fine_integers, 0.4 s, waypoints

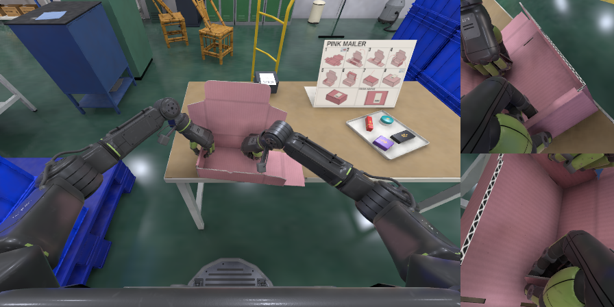R 528 -98 817, 21 -29 -93, 46 87 -17, 1, tips 16 37 124, 20 51 122, 4 55 124, -12 56 121, -28 55 109. L 518 102 841, 2 5 -100, 13 99 5, 3, tips 18 -34 123, 17 -52 122, 6 -51 67, -10 -43 56, -22 -42 51. Base. Head 0 52. Camera 94 0 1394, 62 0 -79, 0 -100 0
52788,-9828,81717,6517,27711,-3495,132,1568,3709,12385,2009,5143,12239,399,5537,12351,-1235,5606,12065,-2763,5518,10886,51790,10180,84078,2056,31186,724,276,1759,-3399,12320,1691,-5227,12237,579,-5121,6738,-983,-4348,5585,-2203,-4162,5065,0,0,0,-17,9083

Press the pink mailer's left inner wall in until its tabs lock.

52338,-10182,80290,6457,27845,-3777,0,1633,4784,12034,2097,5231,12287,400,5597,12428,-1234,5612,12063,-2776,5519,10885,51784,10740,82455,1893,31216,2231,0,1867,-5981,11188,2082,-3612,11330,581,-4802,6726,-989,-4336,5613,-2174,-4164,5058,3,7,2,9,9074
